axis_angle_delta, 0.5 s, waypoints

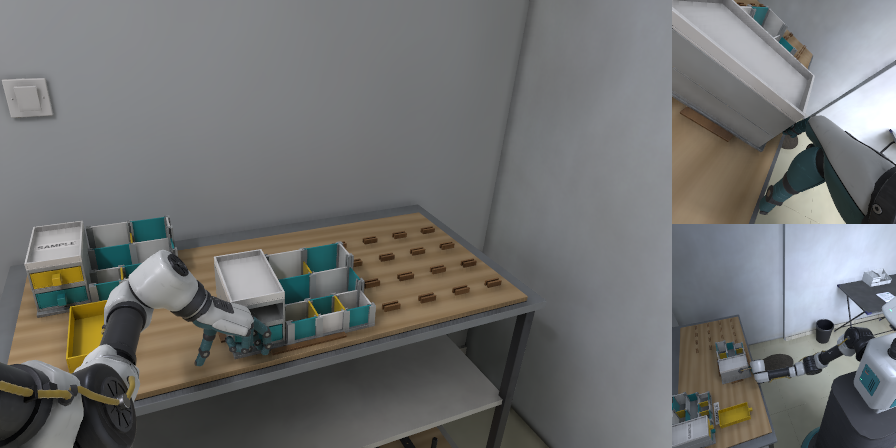R 451 -522 55, 0 0 -100, -1 -100 0, 96, tips 16 -12 123, 23 102 126, 6 106 125, -10 40 66, -21 39 59. Base. Camera -290 -394 692, 82 -36 -44, -39 -92 3

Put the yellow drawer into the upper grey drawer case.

position: -1.6 0.2 0.4; rotation: -0.47 -0.85 0.23 0.1; gripper: 9.6; thumb: 0.0 0.0 0.0; index: 0.1 0.4 -0.2; middle: 0.0 -0.1 0.0; ring: 0.0 0.0 0.0; little: 0.0 0.0 0.0
base: 0.0 0.0 0.0
